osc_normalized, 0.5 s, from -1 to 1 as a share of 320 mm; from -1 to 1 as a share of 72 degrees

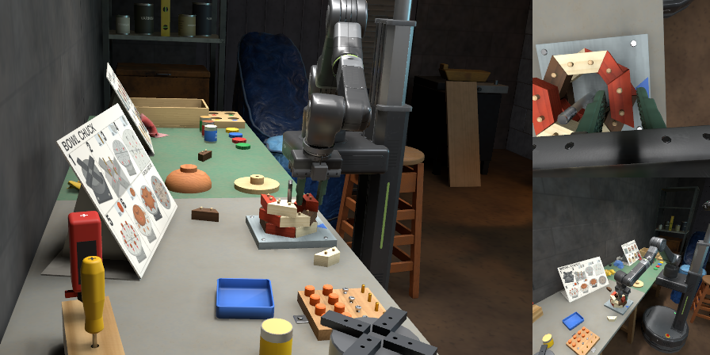R 272 599 87, 0 -26 -97, -100 0 0, 37. Base. Camera 659 1884 527, -21 -94 -28, -98 20 5

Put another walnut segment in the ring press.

[0.004, -0.010, 0.087, 0.000, 0.000, 0.000, 0.33, 0.000, 0.000, 0.000]
